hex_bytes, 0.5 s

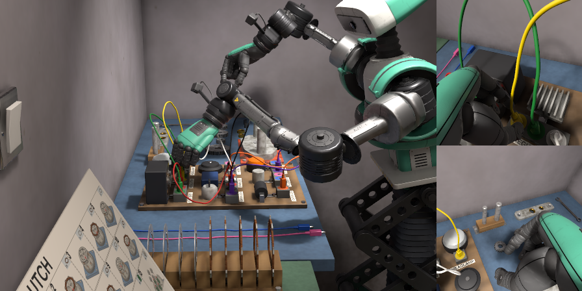R 27 355 1725, -31 90 -30, -70 0 71, 11, tips 15 28 124, 15 65 125, 7 43 74, -10 40 66, -21 39 59. L -102 525 1541, -24 94 24, 68 -1 73, 11, tips 16 -28 124, 15 -65 125, 6 -43 74, -10 -41 65, -21 -40 59. Base. Camera 591, 0 29 96, 100 2 0

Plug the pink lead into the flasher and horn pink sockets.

800800800800800800E3480080080080080080080080080080080080080080080081E8026FC800800800E3E8008008008008008008008008008008008007FB80D80A800800800
